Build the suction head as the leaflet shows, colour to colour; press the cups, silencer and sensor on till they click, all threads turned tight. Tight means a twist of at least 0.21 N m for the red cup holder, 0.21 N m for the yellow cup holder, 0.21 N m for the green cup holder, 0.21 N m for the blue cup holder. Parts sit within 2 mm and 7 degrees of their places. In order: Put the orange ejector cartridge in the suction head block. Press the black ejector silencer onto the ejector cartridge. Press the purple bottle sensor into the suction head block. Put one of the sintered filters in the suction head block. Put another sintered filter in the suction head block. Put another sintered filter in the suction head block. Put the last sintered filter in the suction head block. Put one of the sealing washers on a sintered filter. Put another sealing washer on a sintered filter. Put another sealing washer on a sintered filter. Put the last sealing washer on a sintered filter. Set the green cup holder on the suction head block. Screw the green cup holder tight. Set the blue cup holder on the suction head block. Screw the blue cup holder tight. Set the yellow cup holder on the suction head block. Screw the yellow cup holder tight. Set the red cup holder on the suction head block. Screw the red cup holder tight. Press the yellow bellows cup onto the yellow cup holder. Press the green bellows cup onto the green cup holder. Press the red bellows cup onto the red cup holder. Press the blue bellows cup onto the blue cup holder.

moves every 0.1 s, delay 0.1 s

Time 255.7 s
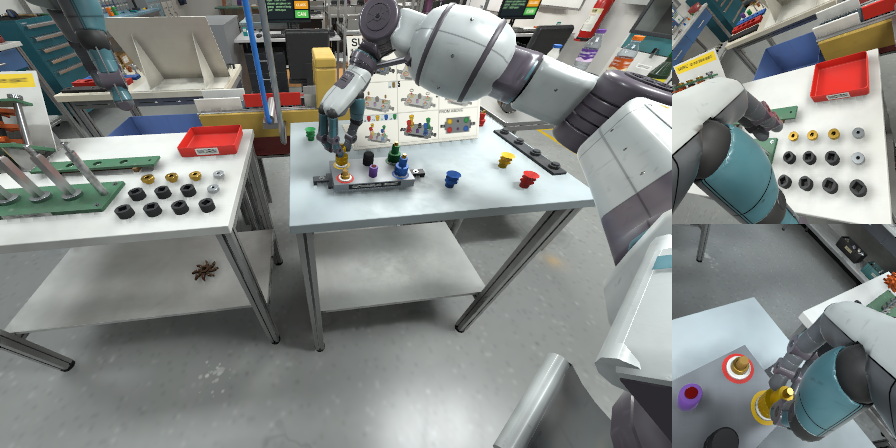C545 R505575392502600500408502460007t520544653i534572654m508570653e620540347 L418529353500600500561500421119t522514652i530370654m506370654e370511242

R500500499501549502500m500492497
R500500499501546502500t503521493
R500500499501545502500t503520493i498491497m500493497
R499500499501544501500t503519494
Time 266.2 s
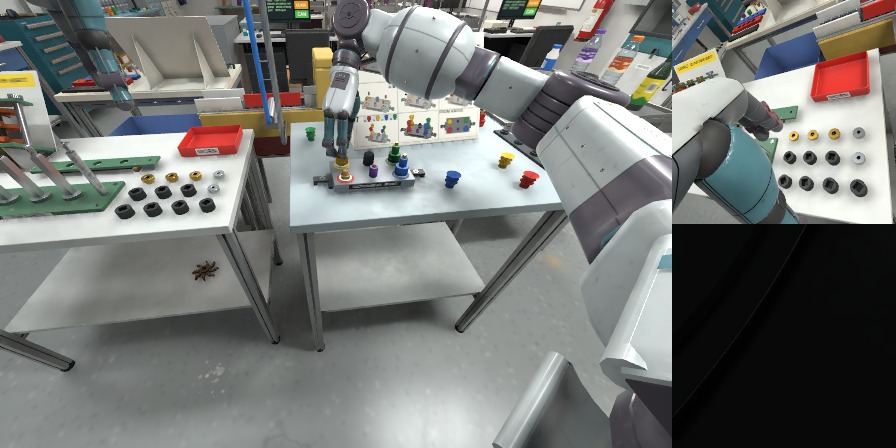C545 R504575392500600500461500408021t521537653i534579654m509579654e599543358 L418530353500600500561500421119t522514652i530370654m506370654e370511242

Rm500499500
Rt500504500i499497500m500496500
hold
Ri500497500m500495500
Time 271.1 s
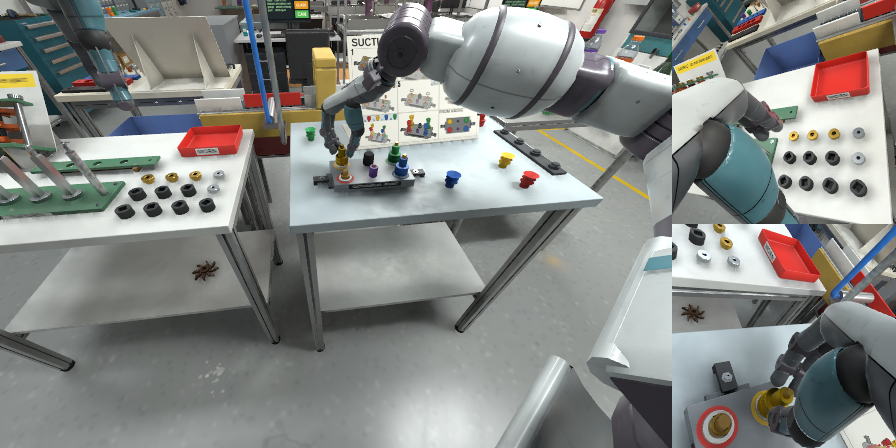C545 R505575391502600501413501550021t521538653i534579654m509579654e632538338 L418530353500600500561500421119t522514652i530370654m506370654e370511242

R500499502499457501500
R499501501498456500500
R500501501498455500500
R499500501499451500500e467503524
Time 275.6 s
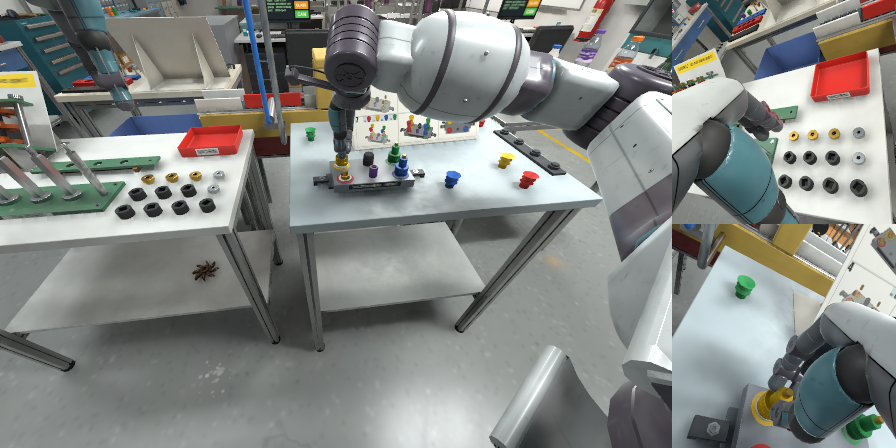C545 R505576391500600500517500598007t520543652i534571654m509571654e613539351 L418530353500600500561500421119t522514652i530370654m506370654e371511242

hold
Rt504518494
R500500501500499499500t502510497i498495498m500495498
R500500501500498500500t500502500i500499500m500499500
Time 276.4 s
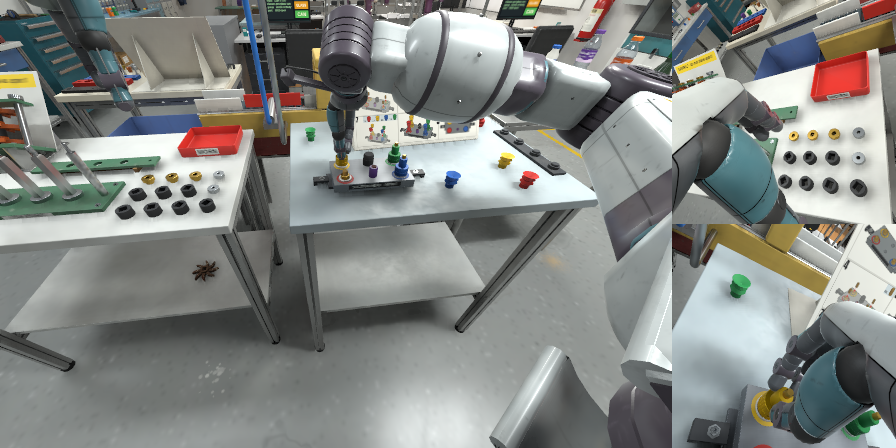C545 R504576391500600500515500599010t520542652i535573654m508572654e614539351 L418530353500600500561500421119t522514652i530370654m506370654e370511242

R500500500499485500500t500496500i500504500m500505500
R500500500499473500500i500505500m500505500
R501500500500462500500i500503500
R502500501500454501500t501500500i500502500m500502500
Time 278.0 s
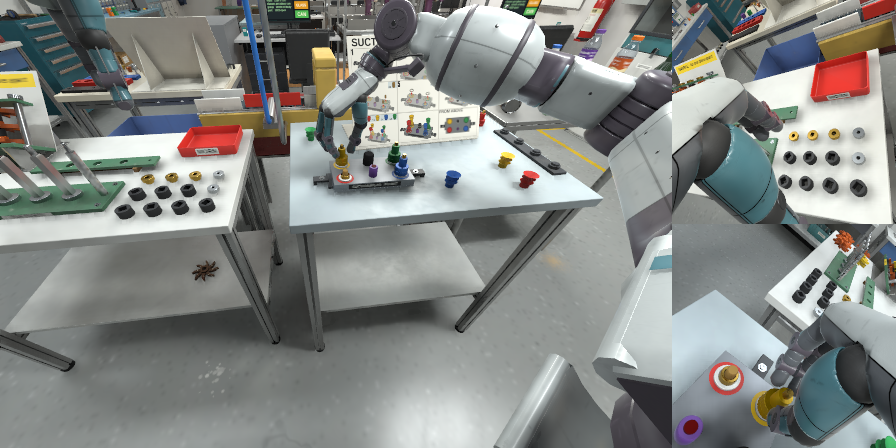C545 R505575392500600501410500456022t521537653i534579654m509579654e616540349 L418529353500600500561500421119t522514652i530370654m506370654e370511242

R498500500499450499500
R499500500499455498500e452501523
R499500500499469498500
hold
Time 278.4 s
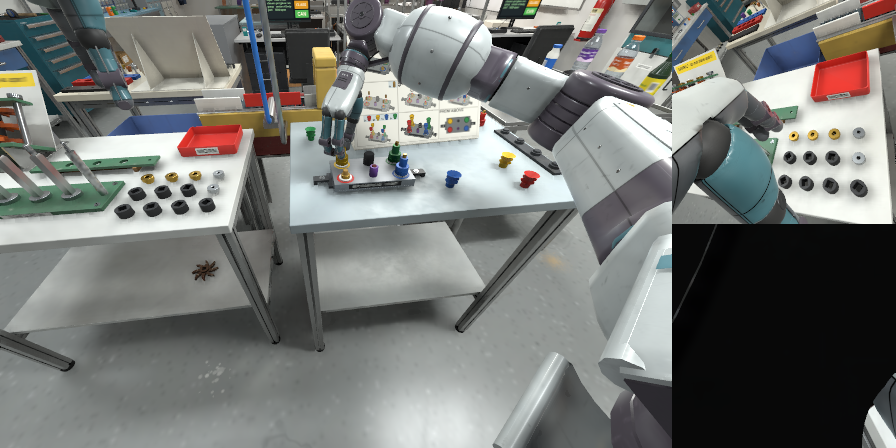C545 R504575392499600500456500410022t521537653i534579654m509579654e600542358 L418529353500600500561500421119t522514652i530370654m506370654e371511242

hold
R501499500
R501499500500499499500
R500500500
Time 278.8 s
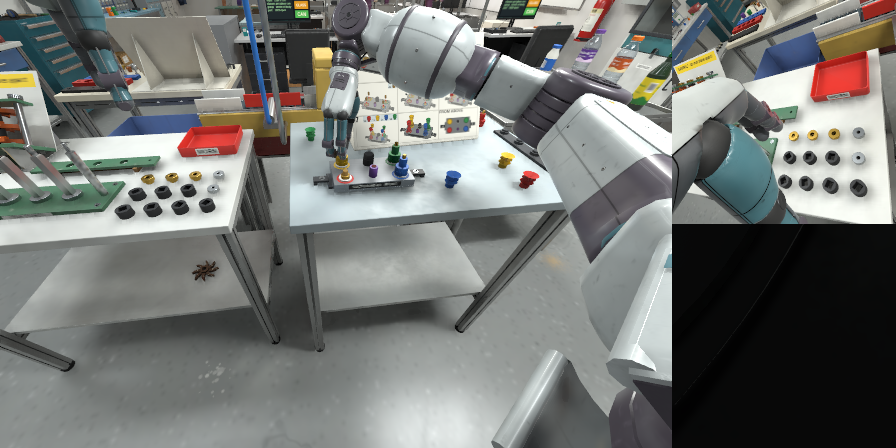C545 R504575392500600500461500408022t521537653i534579654m509579654e599542358 L418530353500600500561500421119t522514652i530370654m506370654e370511242

hold
hold
Rt500502500
Rt500505500i500497501m500496501
Rt500506500i500496501
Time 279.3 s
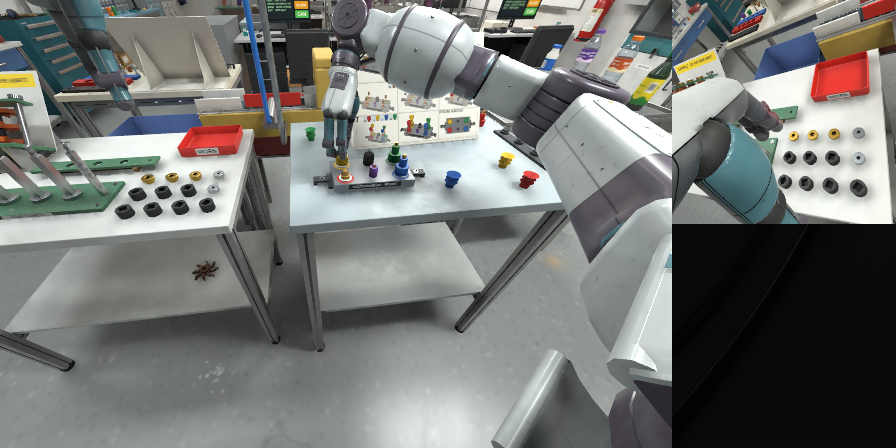C545 R504575392500600500462500407021t521538653i534579654m509579654e599542358 L418530353500600500561500421119t522514652i530370654m506370654e370511242

Rt500505500i500495500m500495500
Rt501500500i500494500m500494500
Rt501506498i500497499m500498499
Rt502514495i499494497m499495497
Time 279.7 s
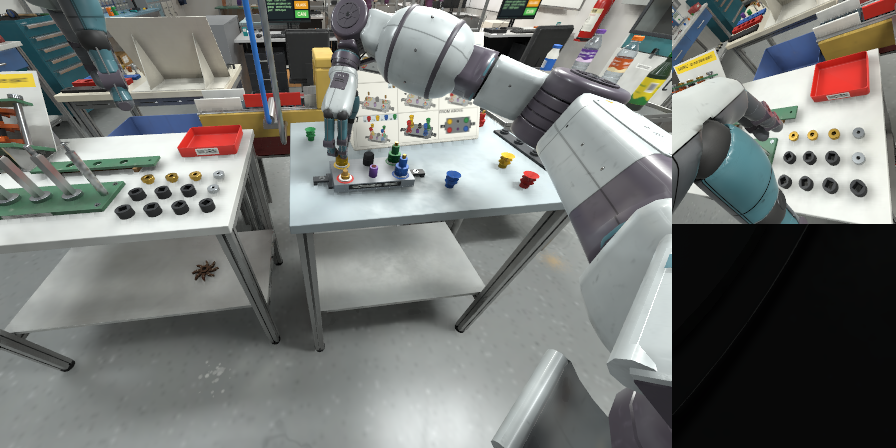C545 R504575392500600500462500407012t521541654i534574655m509573655e599542358 L418530353500600500561500421119t522514652i530370654m506370654e371511242

Rt502521493i498492496m499493496
R500500500500502500500t502521493i498491497
R500499499500514500500t503524491i498488496m500492496
R501499499500531500500t503524491
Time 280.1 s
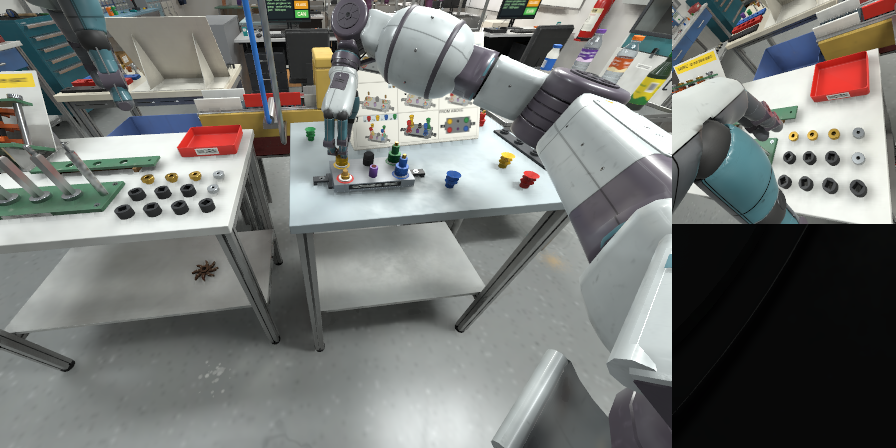C545 R504575392501600500460500408008t521544653i534574654m509571653e600542358 L418530353500600500561500421119t522514652i530370654m506370654e371511242

R502500498501545500500t503525491i498487496e545495479
R502500498501552501500t503524491m499493497
R502500498501555501500t503522492i497488496
R501500498500555502500t504521493i497490496m499493497
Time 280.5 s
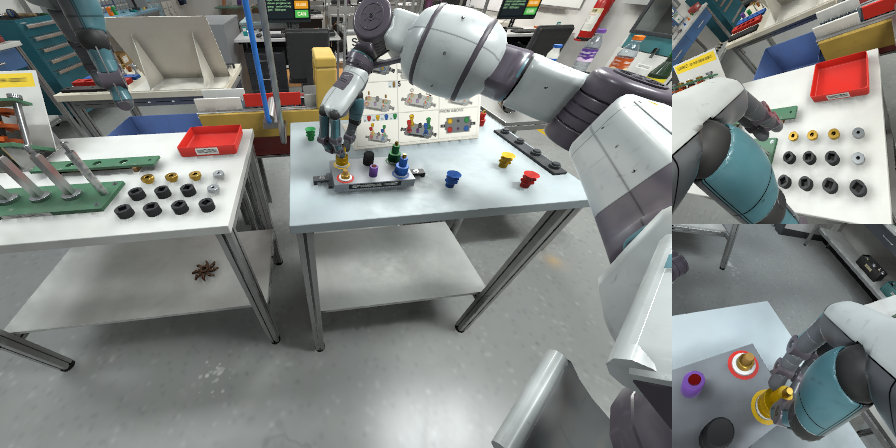C545 R505575392502600500415501448007t519544652i534572654m509571653e618540349 L418529353500600500561500421119t522514652i530370654m506370654e370511242

R500500498501551502500t505519494m500494498
R500500499501547502500i498491497
R500500499501544501500t505518494
R500500499501543501500m500495498
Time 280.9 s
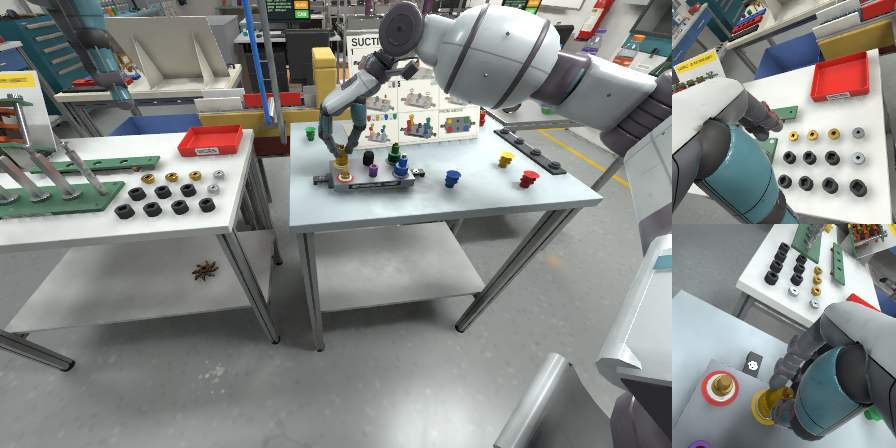C545 R505575392501600500401501514007t520544653i534573654m509571653e630538340 L418529353500600500561500421119t522514652i530370654m506370654e370511242

R499500499501543501500t504517495
R499500499501543501500t504516495e505495497
R499500499501544501500m500496498
R499500499501545500500t504515495i498491497
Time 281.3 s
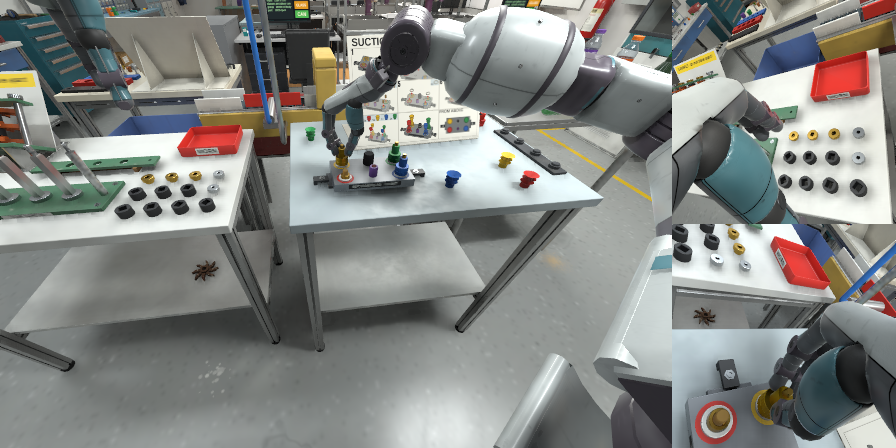C545 R505575392500600499426501567008t520544653i534573655m509571653e632537338 L418529353500600500561500421119t522514652i530370654m506370654e370511242

R499501499501548500500
R498501500501551499500
R498500500501551499500e460503529
R498500500501546499500
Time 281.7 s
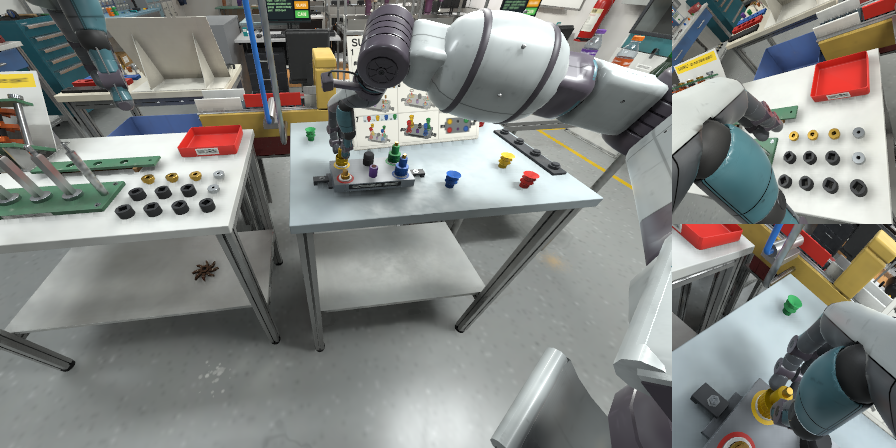C545 R505576391499600499483501599008t520544653i533573655m509571653e621538347 L418529353500600500561500421119t522514652i530370654m506370654e370511243

R499500500501530499500
R499500501500514498500
R500500501t505516495
hold
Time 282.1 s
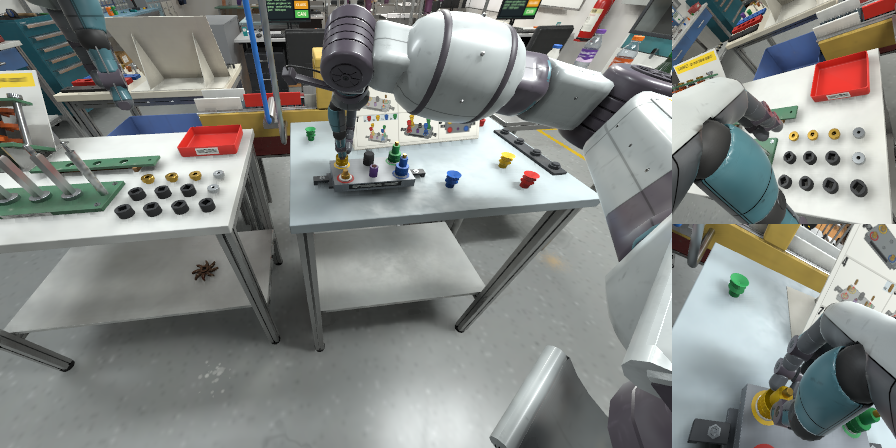C545 R505576391500600500519500598008t520544653i533573655m509571653e613539351 L418529353500600500561500421119t522514652i530370654m506370654e371511242

hold
R500500501500499500500t503509497i499495498m500498499
R500500501500497500500t500501500i500499500m500499500
R500500501500496500500t500499500i500501500m500501500
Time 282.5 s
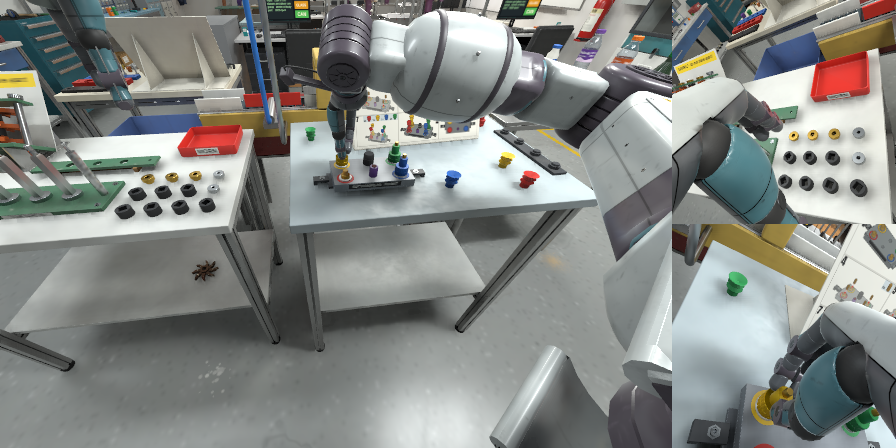C545 R505576391500600500518500598008t520543653i533573654m509571653e614539351 L418529353500600500561500421119t522514652i530370654m506370654e371511242

R500500500500495500500
R500500500500493500500t500500499i500501500m500502500
R500500500500489500500t500500499i500501500m500502500
R500500501500477500500t500496500i500505500m500506500
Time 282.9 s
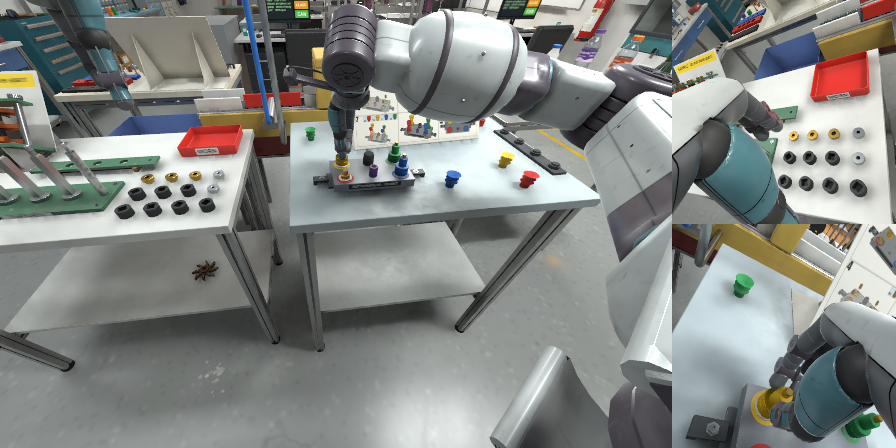C545 R505575391500600500510500600012t520541653i534575655m509572653e616539350 L418529353500600500561500421119t522514652i530370654m506370654e371511242

R501500500500465500500t501495501m500507501e532495479
R502500500500455500500i500503500m500507501
R502499500500451501500m500502501
R501500501499452502500t501499500
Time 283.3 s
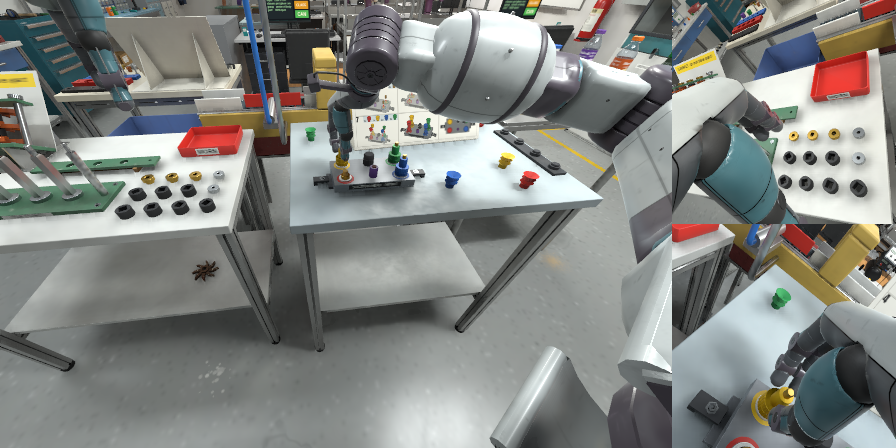C545 R505576391502600500461501592022t520537653i534579655m509580654e628538342 L418530353500600500561500421119t522514652i530370654m506370654e370511242

R501500501499455502500t501500500
R500500502499457501500
R500500502499458501500
R500500501499457501500
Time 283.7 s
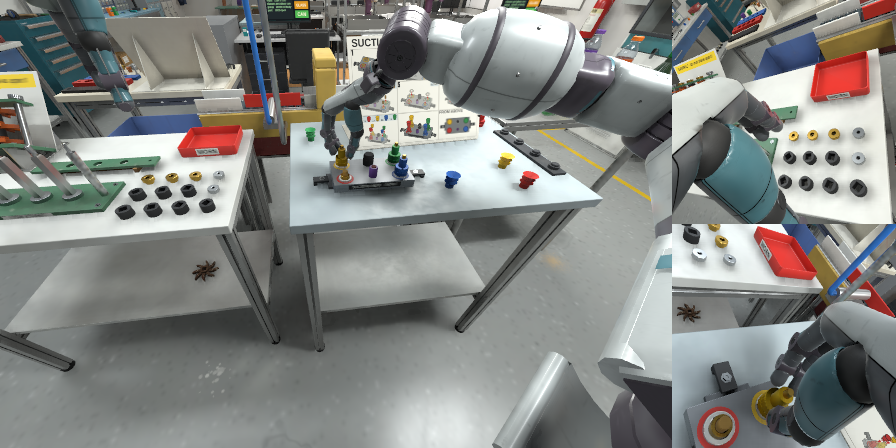C545 R505576392502600501415501552022t521537653i534579655m509579654e632538338 L418530353500600500561500421119t522514652i530370654m506370654e370511242

R500500501499456501500e490501509
R500500501498456501500
R499500502498454500500
R499500501498450500500
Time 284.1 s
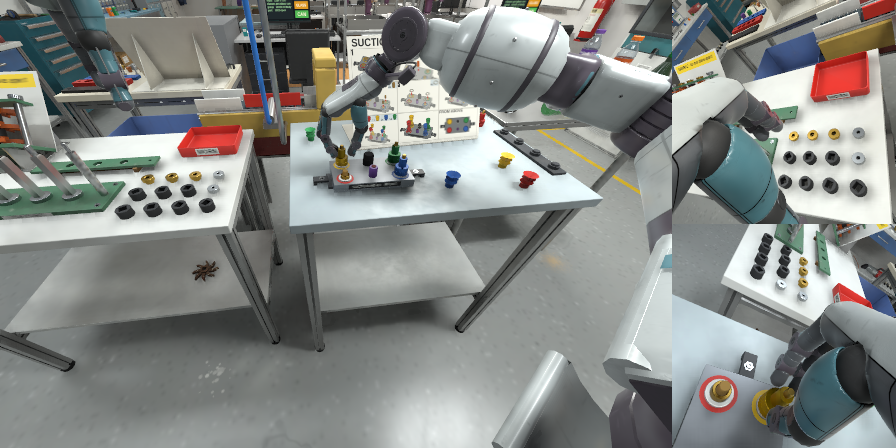C545 R505575392500600501400500495022t521537654i534579655m509579654e626539343 L418530353500600500561500421119t522514652i530370654m506370654e370511242

R499500500499447499500e456505529
R498500500499446499500
R498499500499448499500
R498500500499452498500e451504524
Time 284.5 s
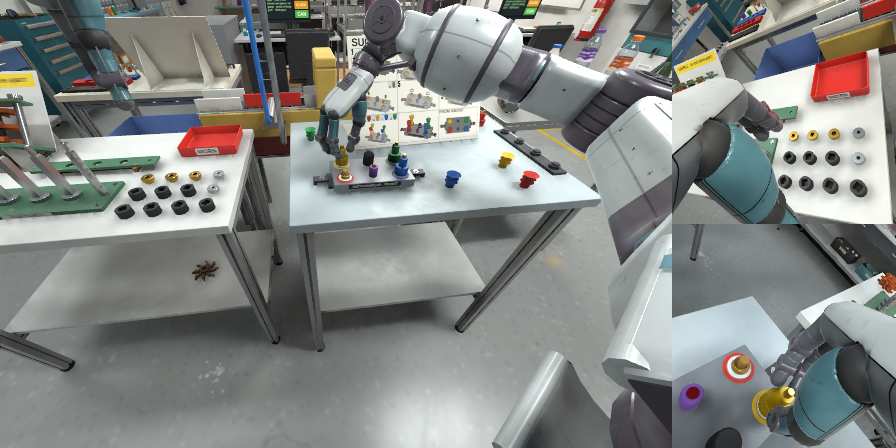C545 R505575392499600501428500430022t521537654i534579655m509579654e609541354 L418529353500600500561500421119t522514652i530370654m506370654e371511242

R499500500499465498500
R499500500499482498500
hold
hold
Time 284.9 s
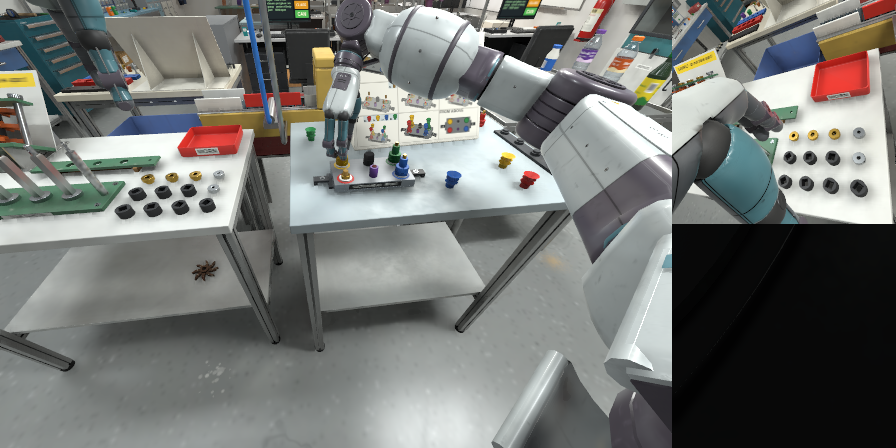C545 R505575392499600500461500408022t521537654i534579655m509579654e600542358 L418530353500600500561500421119t522514652i530370654m506370654e371511242

R500500500500499499500
hold
hold
Rt500503500i500498500m500498500
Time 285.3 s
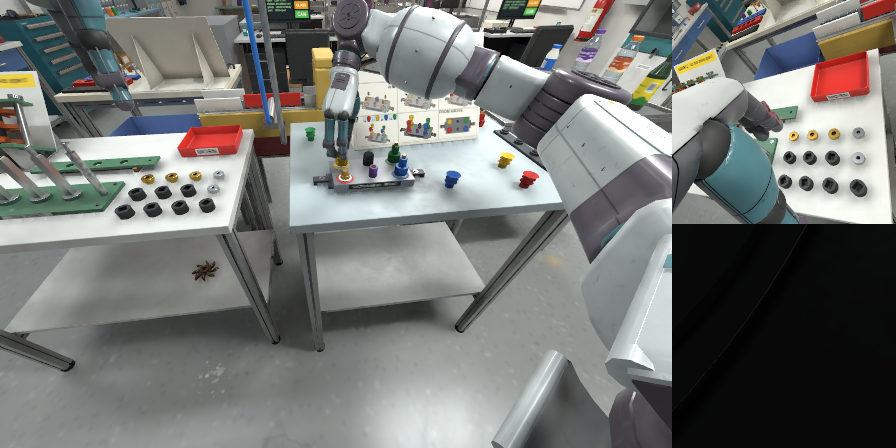C545 R505575392500600500462500407022t521537654i534579655m509579654e599542358 L418530353500600500561500421119t522514652i530370654m506370654e371511242

Rt500506500i500495500m500495500
Ri500494500
Rt500506500i500494500m500495500
Rt500501500i500499500m501500500
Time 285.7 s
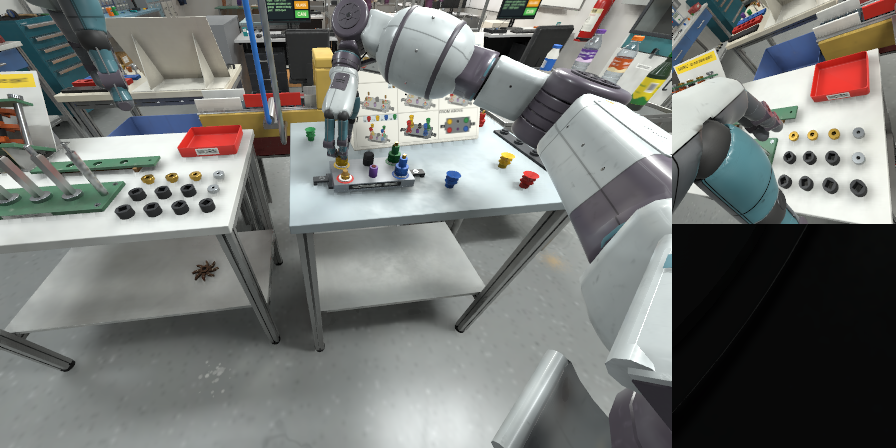C545 R505575392500600500462500408013t521541654i534574655m509575654e599542358 L418530353500600500561500421119t522514652i530370654m506370654e370511242

Rt501510496i499496498m500496498
R500500500500503500500t502519493i498492496m499493496
R500500499500518500500t502521492i498491496m499492496
R500499499500534500500t502522492i498490496m499492496e532496486
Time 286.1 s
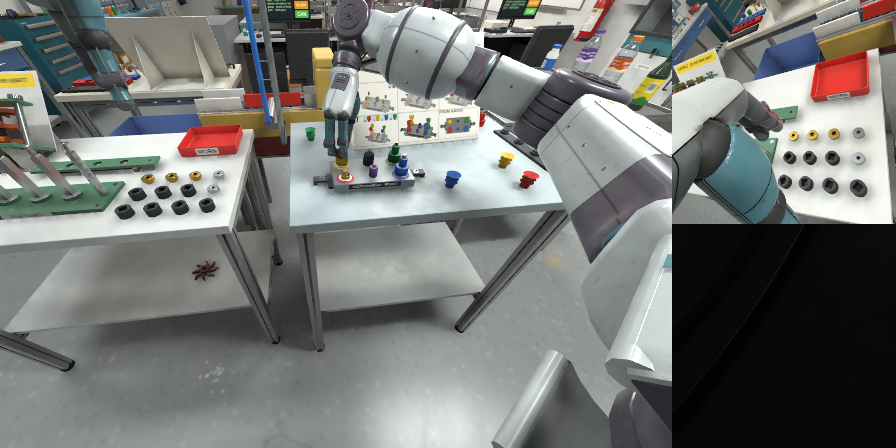C545 R505576392501600500454500411008t521544653i533573654m509572653e601542357 L418530353500600500561500421119t522514652i530370654m506370654e371511242

R500499498501547500500t503525490i498488496m500491496
R500499498501553501500t503526490i498487496m500490496
R500499498501555502500
R500499498501553502500
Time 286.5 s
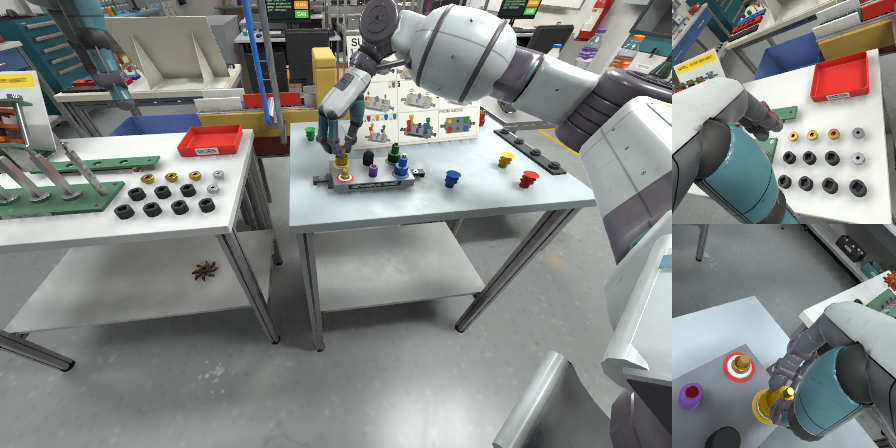C545 R505576392502600500408502460007t521544653i534572654m509572653e619540348 L418529353500600500561500421119t522514652i530370654m506370654e370511242

R500499499501550502500t503525491i498489496m499491496e537491474
R500500499500546502500t503523491i498490496m499492496
R499500499500544502500t503521493i498491497m499493497
R499500499501542501500t503519493i497492497m500494497
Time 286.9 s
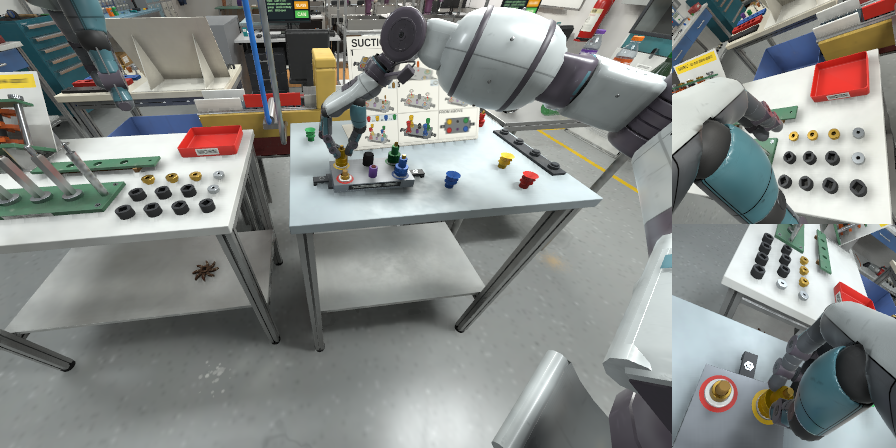C545 R505576392501600499403501525007t521544653i534572654m508571653e630538340 L418530353500600500561500421119t522514652i530370654m506370654e370511243

R499500499501541500500m500495498
R498500499501542500500t503518494i498492497
R498500499501543500500
R498500500501545500500e486500512
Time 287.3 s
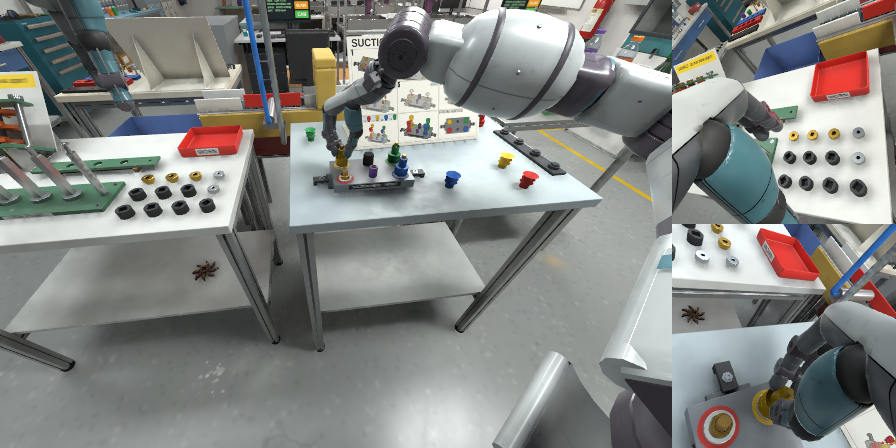C545 R505576391500600499432501574007t521544653i534572654m508572653e632538339 L418530353500600500561500421119t522514652i530370654m506370654e370511242

R498500500501548500500
R498500500501551499500
R498500500501550499500e458502529
R498500501501545499500
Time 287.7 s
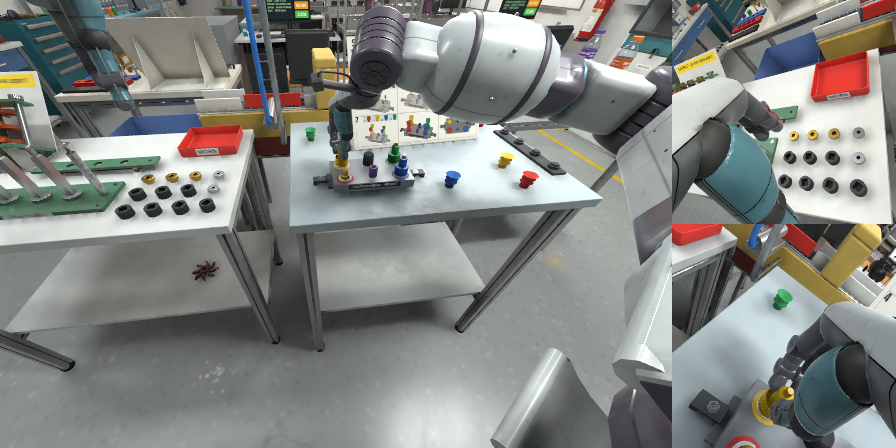C545 R505576391499600500493500600007t521544653i534572654m508572653e621538347 L418530353500600500561500421119t522514652i530370654m506370654e370511242

R499499501501529498500
R499499501500512498500
hold
hold
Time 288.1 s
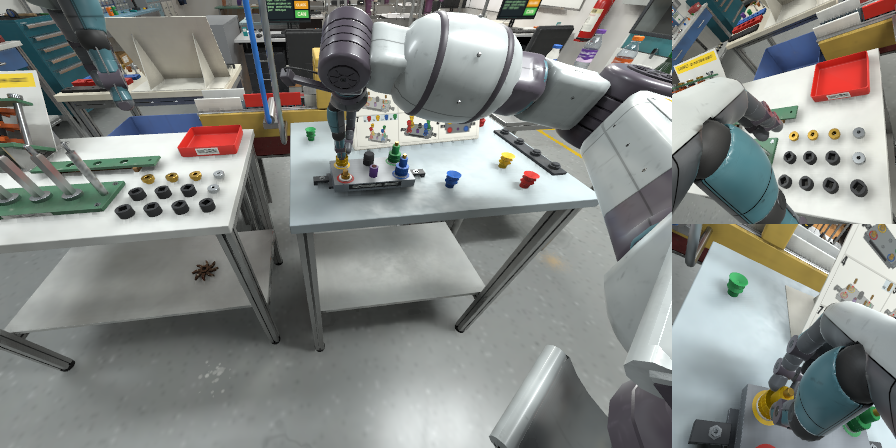C545 R505576391500600500519500598008t520544653i534572654m508572653e613539351 L418530353500600500561500421119t522514652i530370654m506370654e371511242

hold
R500500501500499499500t502509498i499496499m500497499
R500500501500498500500t500501500i500500501m500499500
R500500501500496500500t500499500i500501500m500501500
R500500500500495499500m500501500
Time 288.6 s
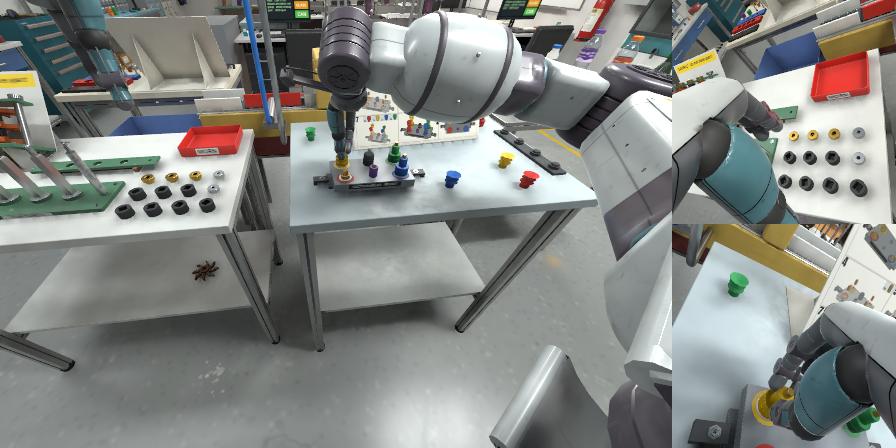C545 R505576391500600500517500599010t520543653i534573655m508572654e614539351 L418530353500600500561500421119t522514652i530370654m506370654e371511242

R500500500500493499500t500500499i500501499m500502499
R500500500499488500500t500500499i500502500m500502500
R501500500499475500500t500495500i500506500m500506500
R501500500500462500500t501490500i500509500m500511501e533494478
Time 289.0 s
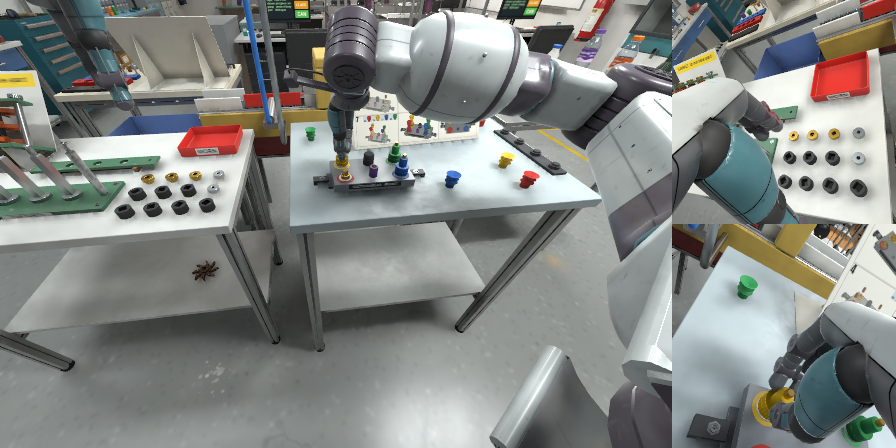C545 R505576391500600500504500600013t520541653i534575654m508574653e619539348 L418530353500600500561500421119t522514652i530370654m506370654e371511242

R502500501500455500500t501488500i500511500m501515500
R502499501500452501500t501490500i500510500m501510500
R502500501499453502500m500505500
R501500501499455502500
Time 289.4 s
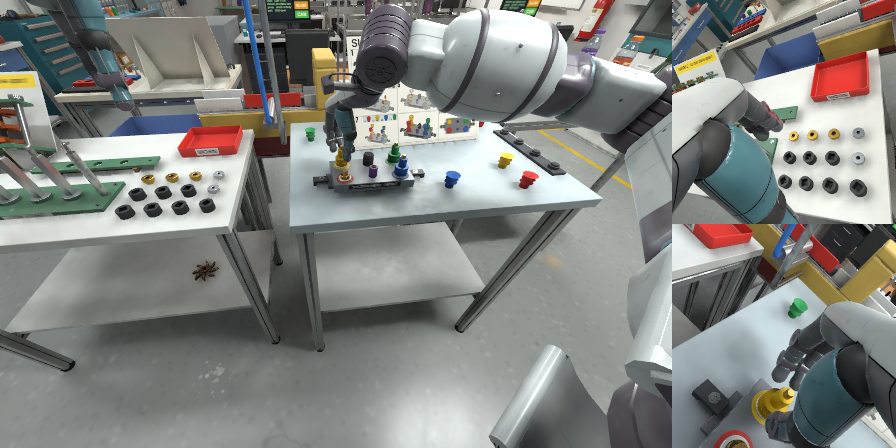C545 R505576391502600501445501584039t521529653i534587654m509589654e630537340 L418530353500600500561500421119t522514652i530370654m506370654e370511242

R500499502499457501500m500500501
R500500501499457501500
R500500501499458501500
R500500501499458501500
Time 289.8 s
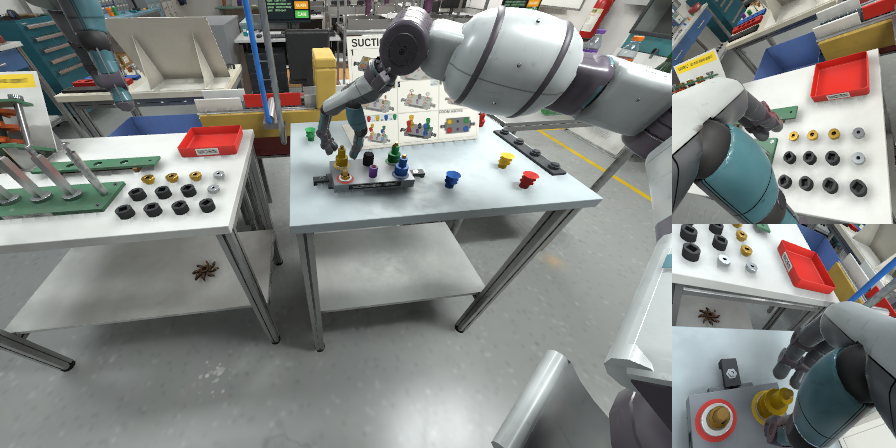C545 R505576391501600501408501538041t521527653i534589654m509589655e631538339 L418530353500600500561500421119t522514652i530370654m506370654e370511242

R500501501499456500500e480502516
R499501501498454500500
R499500501498451500500
R499500501498447499500e456505529
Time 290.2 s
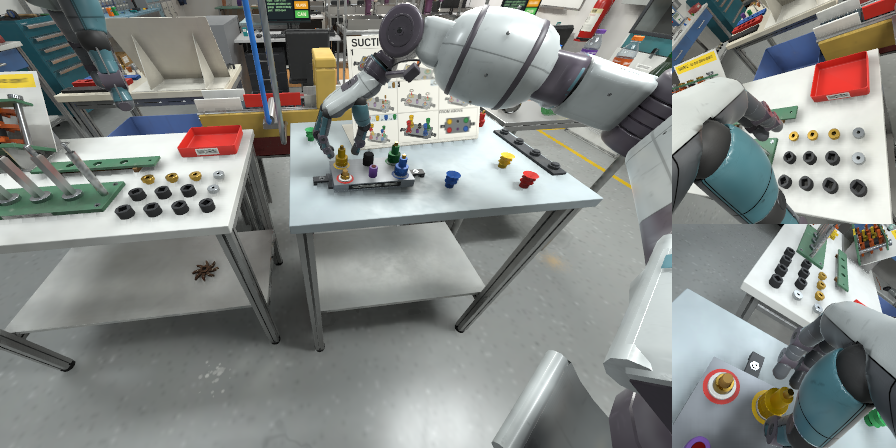C545 R505576392500600501402500479041t521527653i534589654m509589655e622539346 L418530353500600500561500421119t522514652i530370654m506370654e370511242

R499500501499446499500
R498499501499448499500
R498503500499462499500
R498508499499481498500
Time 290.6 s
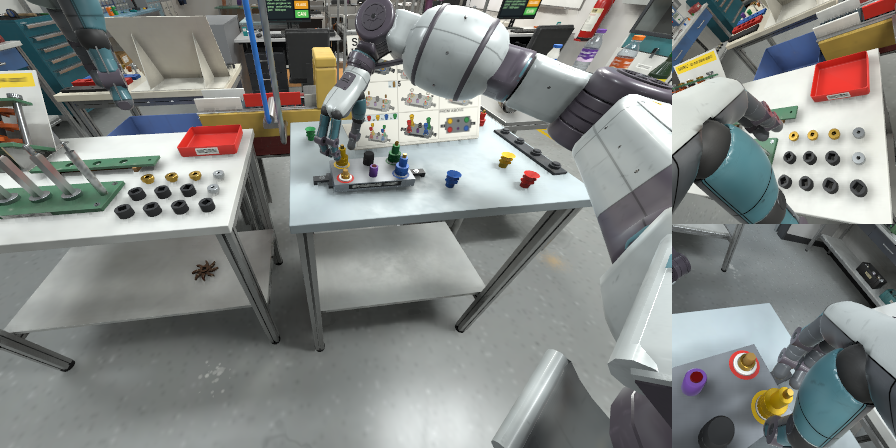C545 R505575392498600501440500420041t521527653i534589654m509589655e606541355 L418529353500600500561500421119t522514652i530370654m506370654e371511242

R500512499
R501513499
R500511499
hold
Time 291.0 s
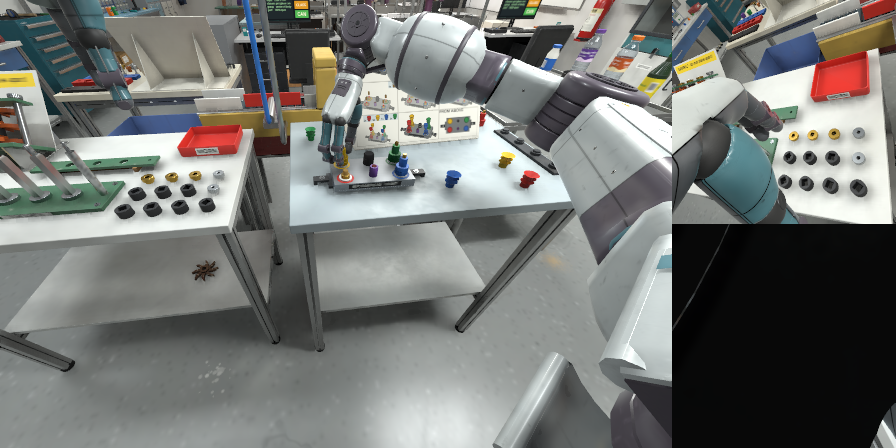C545 R505580392500600500447500415041t521527653i534589654m509589655e604543356 L418529353500600500561500421119t522514652i530370654m506370654e370511242

hold
hold
hold
Rt500501501i500499501m500498500
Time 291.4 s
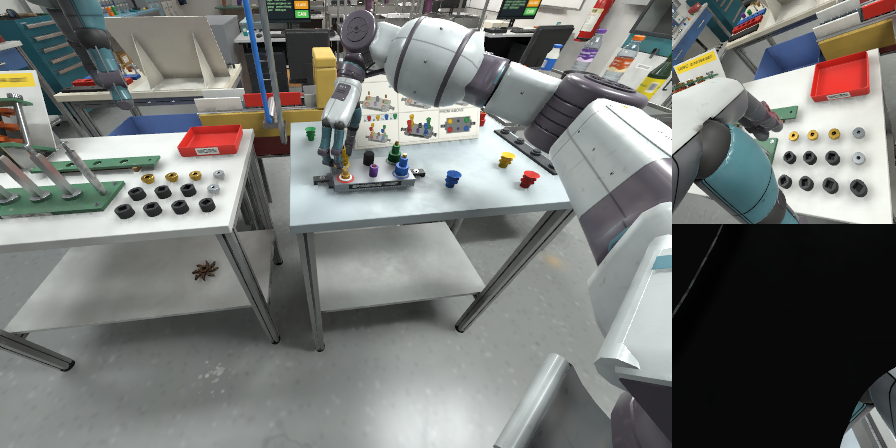C545 R504580392500600500447500415041t521527653i534589654m509589655e604543356 L418529353500600500561500421119t522514652i530370654m506370654e371511242

Rt500504501i500496501m500495500
Rm500495500
Rt500506500i500493500m500495500
Rt500506500i500493500m500495500
Rt500506500i500493500m500495500
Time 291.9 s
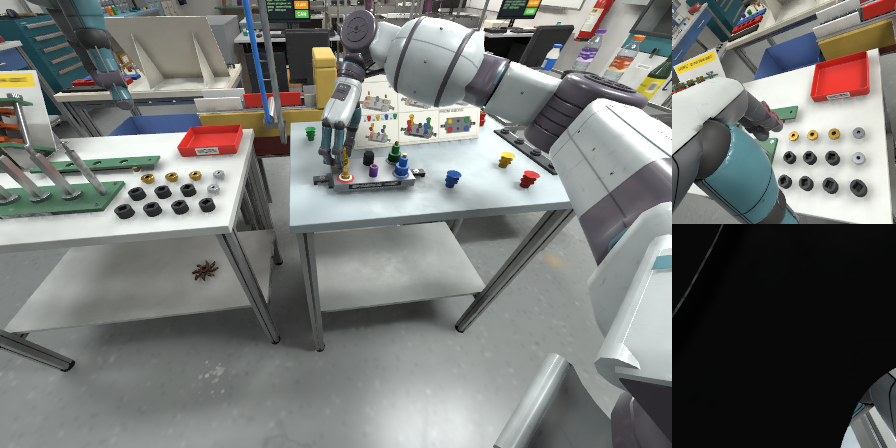C545 R504581392500600500447500415031t521532654i534583655m509583655e604543356 L418529353500600500561500421119t522514652i530370654m506370654e371511242

Rt500500499i500493500m500495500
Ri499498499m500494500
Rt501511497i499494498m500496498
Rt502525494i498489496m499492496
